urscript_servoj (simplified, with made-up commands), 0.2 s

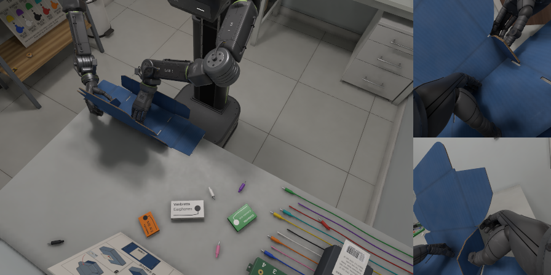R joints 66 48 -108 84 53 18 93, 551 -115 858, -1 91 -41, 100 1 0, 51, tips 12 8 104, 18 71 105, 3 71 105, -11 72 102, -23 73 92. L joints 76 17 -114 100 29 -73 107, 485 0 813, 4 1 -100, -100 -1 -4, 81, tips 12 11 102, 17 -89 104, 3 -90 106, -11 -90 102, -24 -87 86. Torso joints 737. Base. Camera 919 529 1740, -44 -23 -86, -51 86 3
right: servoj([1.1485, 0.8401, -1.8795, 1.4728, 0.9260, 0.3198, 1.6211])
right: rq_move(94)
right: set_thumb([0.012, 0.008, 0.104])
right: set_index([0.018, 0.071, 0.105])
right: set_middle([0.003, 0.071, 0.105])
right: set_ring([-0.011, 0.072, 0.102])
right: set_little([-0.023, 0.073, 0.092])
left: servoj([1.3278, 0.2914, -1.9884, 1.7505, 0.5074, -1.2682, 1.8614])
left: rq_move(0)
left: set_thumb([0.012, 0.011, 0.102])
left: set_index([0.017, -0.089, 0.104])
left: set_middle([0.003, -0.090, 0.106])
left: set_ring([-0.011, -0.090, 0.102])
left: set_little([-0.024, -0.087, 0.086])
set_torso([0.737])
set_base([0.000, 0.000, 0.0000])

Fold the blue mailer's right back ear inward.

right: servoj([1.1063, 0.7949, -1.8458, 1.4348, 0.9488, 0.3674, 1.6255])
right: rq_move(165)
right: set_thumb([0.014, 0.030, 0.101])
right: set_index([0.018, 0.060, 0.104])
right: set_middle([0.003, 0.066, 0.104])
right: set_ring([-0.011, 0.068, 0.102])
right: set_little([-0.023, 0.070, 0.092])
left: servoj([1.3115, 0.2872, -1.9922, 1.7110, 0.5335, -1.2273, 1.8381])
left: set_thumb([0.014, 0.006, 0.104])
left: set_index([0.017, -0.090, 0.104])
left: set_middle([0.004, -0.091, 0.107])
left: set_little([-0.024, -0.089, 0.086])
set_torso([0.736])
set_base([0.000, 0.000, -0.0002])
